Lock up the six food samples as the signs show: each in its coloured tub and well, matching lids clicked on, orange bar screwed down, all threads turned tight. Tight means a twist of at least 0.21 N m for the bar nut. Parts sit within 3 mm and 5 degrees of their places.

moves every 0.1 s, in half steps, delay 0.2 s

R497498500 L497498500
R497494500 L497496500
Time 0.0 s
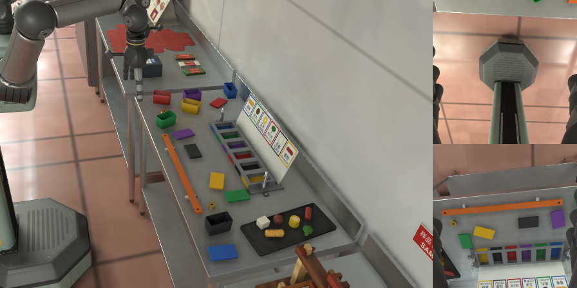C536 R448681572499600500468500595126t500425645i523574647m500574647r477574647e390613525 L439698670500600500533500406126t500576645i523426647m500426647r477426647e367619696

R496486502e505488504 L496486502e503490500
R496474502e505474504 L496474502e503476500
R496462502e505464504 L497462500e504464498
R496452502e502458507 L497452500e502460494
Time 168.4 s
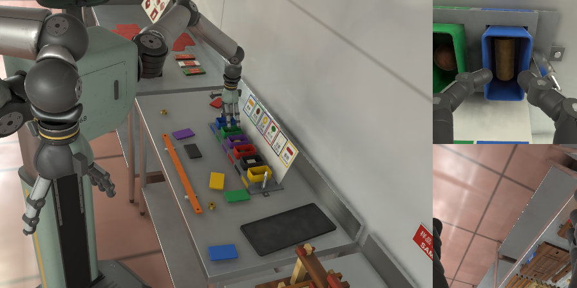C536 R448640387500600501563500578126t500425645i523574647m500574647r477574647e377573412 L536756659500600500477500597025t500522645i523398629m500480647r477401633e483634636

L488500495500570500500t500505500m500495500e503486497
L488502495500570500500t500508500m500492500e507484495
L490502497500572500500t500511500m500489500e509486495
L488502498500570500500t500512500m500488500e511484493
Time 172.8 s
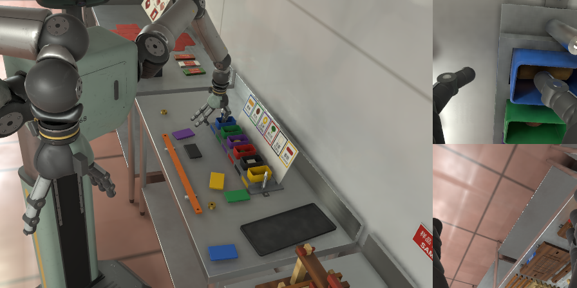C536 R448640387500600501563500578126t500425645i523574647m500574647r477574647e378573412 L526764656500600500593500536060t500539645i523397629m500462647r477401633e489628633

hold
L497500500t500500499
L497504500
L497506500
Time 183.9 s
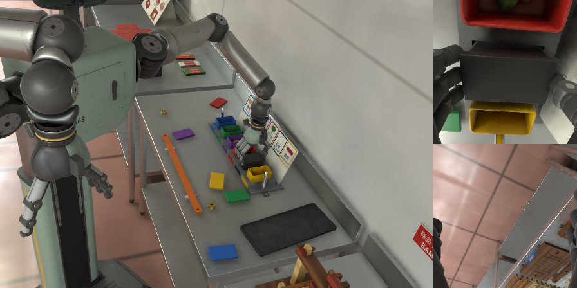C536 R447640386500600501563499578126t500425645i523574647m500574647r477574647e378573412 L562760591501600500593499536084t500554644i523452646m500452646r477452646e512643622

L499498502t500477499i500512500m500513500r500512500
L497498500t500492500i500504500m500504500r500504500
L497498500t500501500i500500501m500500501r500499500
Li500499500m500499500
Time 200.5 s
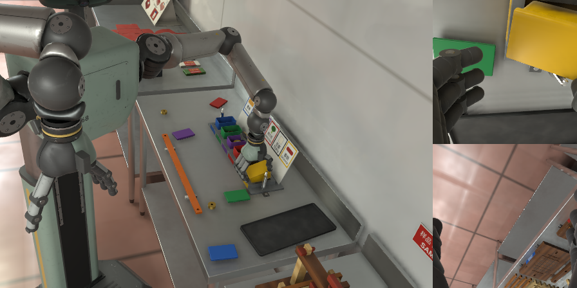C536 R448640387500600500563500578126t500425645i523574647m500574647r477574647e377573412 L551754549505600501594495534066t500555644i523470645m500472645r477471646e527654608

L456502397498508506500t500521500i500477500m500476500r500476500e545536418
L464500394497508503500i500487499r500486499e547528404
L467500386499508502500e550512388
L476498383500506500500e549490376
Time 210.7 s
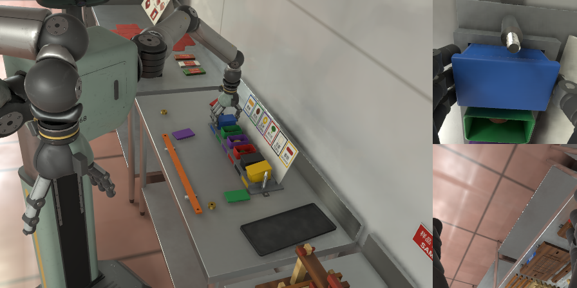C536 R448640387500600501563500578126t500425645i523574647m500574647r477574647e377573412 L537763660500600500593500538087t500553644i523448646m500449646r477448647e484643636

hold
Lt500501500
hold
hold
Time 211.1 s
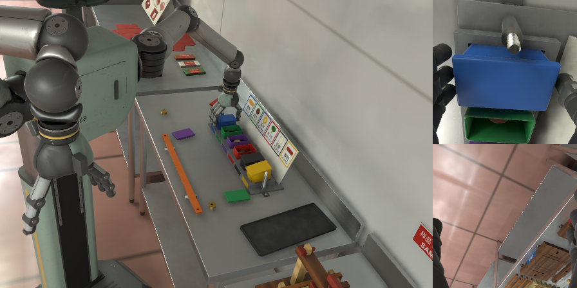C536 R448640387500600501563500578126t500425645i523574647m500574647r477574647e377573412 L537763660500600500593500538102t500561645i523441647m500441647r477441647e484643636

hold
L497492500
L497482497
L497464487500494500500
L499450470498488499500t500497500i500502500m500502500r500502500e472484505
L501462433498480499500t500494500i500505500m500505500r500505500e468492507
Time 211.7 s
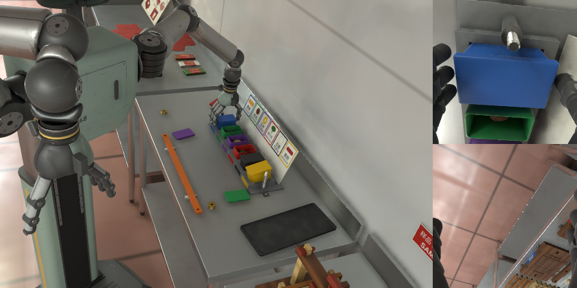C536 R448640387500600501563500578126t500425645i523574647m500574647r477574647e377573412 L536760660500600500592500538103t500561645i523441647m500441647r477441647e482640637

L502484398500470500500t500490500i500509500m500509500r500508500e478506505
L505498382500462500500t500489500i500511500m500511500r500510500e494514500
L508502381500456500500i500512500m500512500r500511500e502522501
L508502379499452502500t500494500i500510500m500505500r500511500
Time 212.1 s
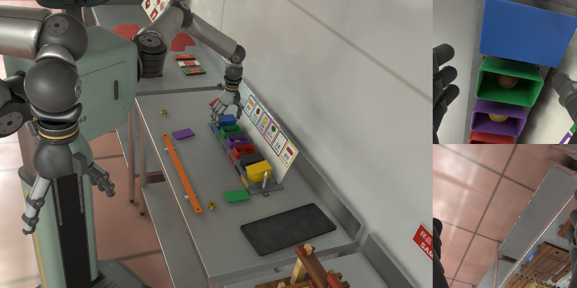C536 R448640387500600500563500578126t500425645i523574647m500574647r477574647e378573412 L537754643500600500584500554090t500555645i523447647m500447646r477446647e476641638

L505502379499450502500t500495500i500505500m500505500r500505500
L504502380498448499500t500494500i500504500m500504500r500504500
L504500380498444499500t500502500i500502500m500503500e540522489
L504500383499444502500t500494501i500507500m500506500r500507500e553524484
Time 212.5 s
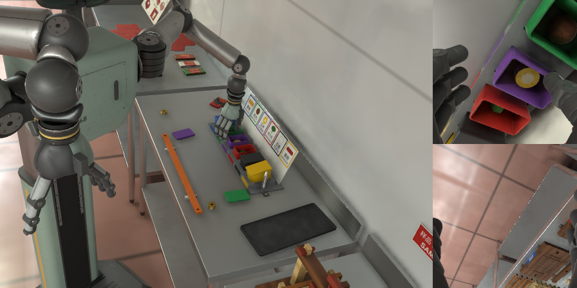C536 R448640387499600500563500578126t500425645i523574647m500574647r477574647e378573412 L539755616500600500559500581075t500548645i523457646m500455646r477457647e481645637

L505500379499444502500t500501500i500501500m500502500r500501500e566520477
L507502380498446499500t500496500e575512469
L505502379498448499500t500495500i500501500m500502500r500501500e585504461
L505500379499450502500t500497500i500499500m500499500r500499500e594502451
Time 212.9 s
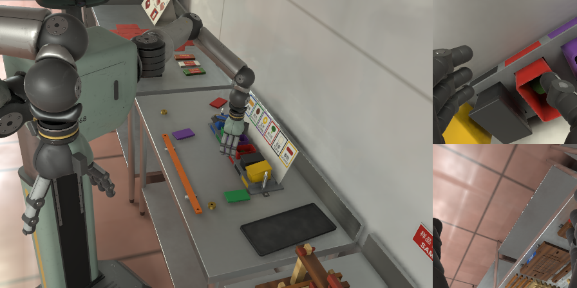C536 R448640387500600501563500578126t500425645i523574647m500574647r477574647e377573412 L541755590500600500522500598068t500546645i523461647m500460646r477460647e495649632

L504500380499454502500i500499500
L506500387498460499500
L502500398498466499500
L501500412500476500500
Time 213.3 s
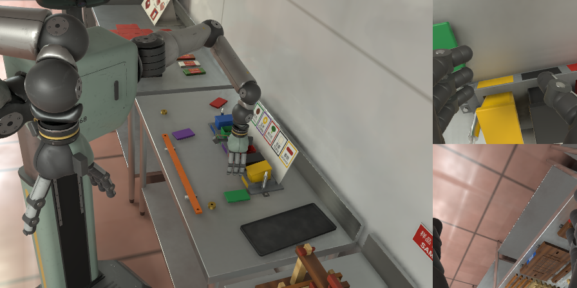C536 R448640387500600500563500578126t500425645i523574647m500574647r477574647e377573412 L543756562500600500483500599066t500543645i523460646m500459646r477459647e515649620

L500500435500484500500
L500498463
hold
hold
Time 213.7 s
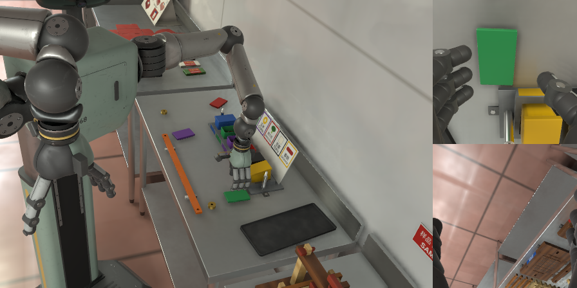C536 R448640387500600501563500578126t500425645i523574647m500574647r477574647e377573412 L543756547500600500470500595066t500543645i523460646m500459646r477459647e527647608

hold
hold
hold
L510522501500498500500
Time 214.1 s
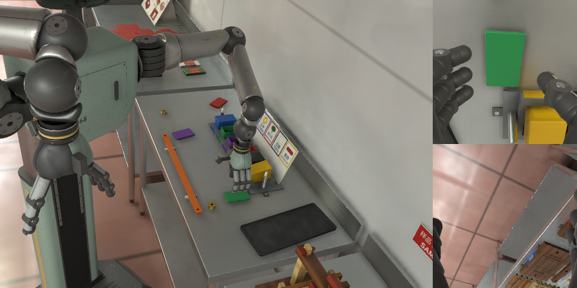C536 R448640387500600500563500578126t500425645i523574647m500574647r477574647e377573412 L543756547500600500470500595066t500543645i523460646m500459646r477459647e527647608

L519546503
L516558506
L509558505
L502548501
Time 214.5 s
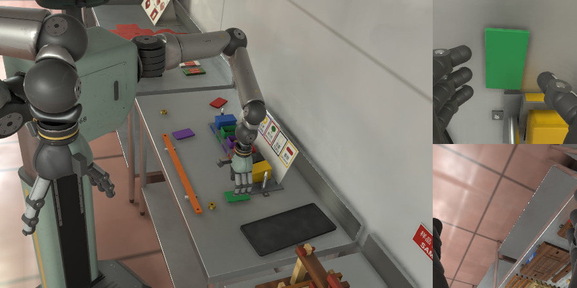C536 R448640387500600501563500578126t500425645i523574647m500574647r477574647e377573412 L546763547500600500469500595066t500543645i523460646m500459646r477459647e530649604

L498534499
L497516500
hold
hold
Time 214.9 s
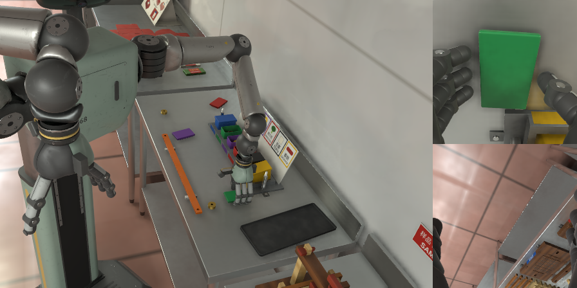C536 R448640387500600501563500578126t500425645i523574647m500574647r477574647e377573412 L547773548500600500469500595066t500543645i523460646m500459646r477459647e532651601

hold
Lt500498500i500502500m500502500r500502500
Lt500495500i500505500m500505500r500505500
Lt500492500i500509500m500509500r500509500
Lt500489500i500511500m500511500r500511500
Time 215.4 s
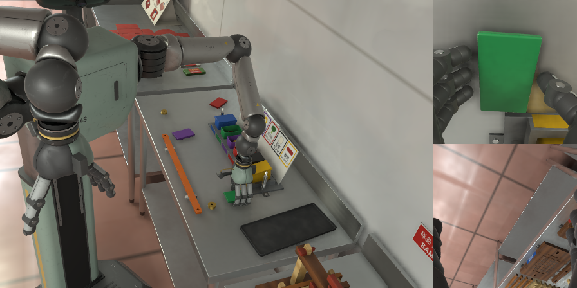C536 R448640387500600501563500578126t500425645i523574647m500574647r477574647e377573412 L547773548500600500469500595061t500540645i523462646m500462646r477461647e532651601

Lt500497500i500501500m500501500r500501500
Lt500494499i500502500m500502500r500502500
Lt500490498i500504499m500504499r500503499
Lt500489497i500506499m500506499r500505499
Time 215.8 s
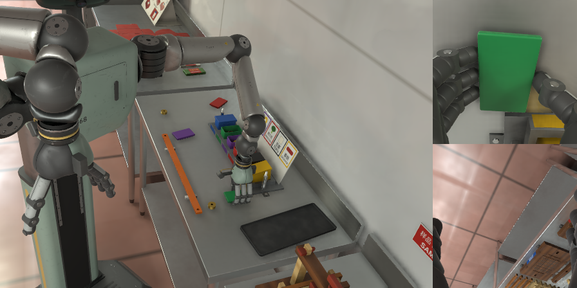C536 R448640387500600501563500578126t500425645i523574647m500574647r477574647e377573412 L547773548500600500469500595052t500535645i523466647m500466647r477466647e532651601

L500498497t500489498i500508499m500507499r500507499
L503484487m500507499
L506472477
L505492475
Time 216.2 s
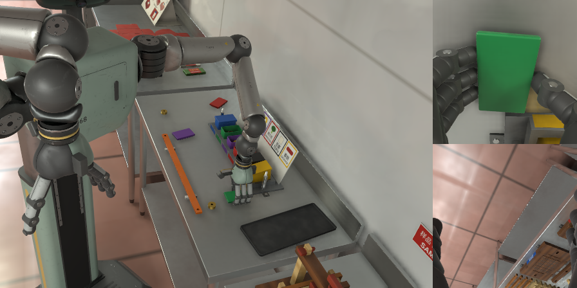C536 R448640387500600501563500578126t500425645i523574647m500574647r477574647e377573412 L548772547500600500469500595050t500534645i523467646m500467646r477467646e532651601

L503516481
L499518492
hold
L499498502
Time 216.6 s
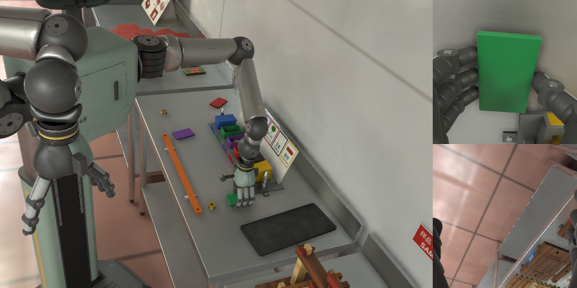C536 R448640387500600501563500578126t500425645i523574647m500574647r477574647e377573412 L549773543500600500469500595050t500534645i523467646m500467646r477467646e535652597

hold
hold
hold
Lt500494499i500503500m500503500r500503500
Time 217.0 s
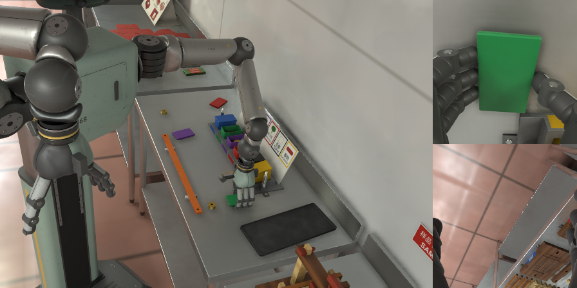C536 R448640387500600501563500578126t500425645i523574647m500574647r477574647e377573412 L549773543500600500469500595049t500535645i523468646m500467646r477467646e535652597

Lt500499500i500500501m500501500r500501500
Lt500501500i500499500m500499500r500499500
hold
Lt500501500i500499500m500499500r500499500
Lt500501500i500498500m500498500r500498500
